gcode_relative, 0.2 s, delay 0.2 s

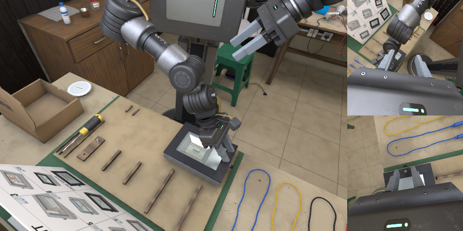R 548 229 97, 15 55 -82, 97 -26 0, 31. L 452 177 396, 13 -66 -74, -98 -19 0, 56. Base. Camera 938 155 651, -65 -18 -74, -29 96 3

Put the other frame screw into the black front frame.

T1 G91 G1 X3.6 Y-45.9 Z0.6 A0.1 B-0.2 C-6.0 S37.7
